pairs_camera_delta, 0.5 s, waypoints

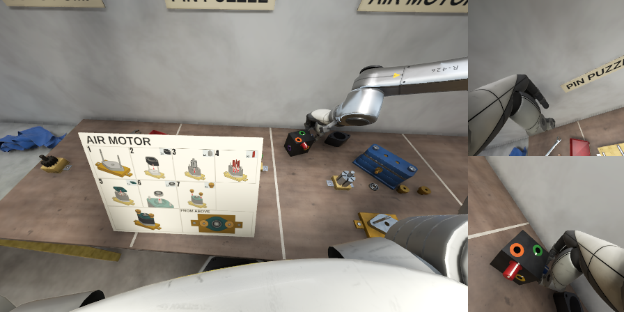R 312 -82 635, 14 57 81, -29 -75 59, 11, tips 15 31 134, 17 69 135, 7 48 68, -11 47 60. L -221 -408 243, 0 61 79, 15 78 -61, 13, tips 15 -30 134, 16 -71 135, 7 -47 80, -11 -44 71. Base. Head -9 52. Camera 1365, 0 -61 -79

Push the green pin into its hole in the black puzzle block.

R: position x=+19 y=-13 z=-9 grip=-1 thumb thumb_x=+1 thumb_y=+0 thumb_z=+0 index index_x=+0 index_y=+1 index_z=+0 middle middle_x=-1 middle_y=-2 middle_z=+6 ring ring_x=+0 ring_y=-1 ring_z=+6 | L: position x=+0 y=+0 z=+0 grip=+1 thumb thumb_x=+0 thumb_y=-1 thumb_z=+0 index index_x=+0 index_y=+0 index_z=+0 middle middle_x=+0 middle_y=+0 middle_z=+0 ring ring_x=+0 ring_y=+0 ring_z=+0 | base forward=+0 left=+0 turn_left=+0.0 | head pan=+0.0 tilt=-0.2
